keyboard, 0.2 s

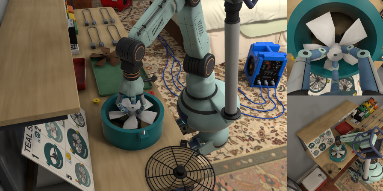R -36 665 761, 1 100 1, -10 1 -100, 33, tips 0 -25 145, 22 12 145, -21 12 145. Base. Camera 772, 1 62 78, 100 -1 0

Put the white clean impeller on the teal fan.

> f4 x15
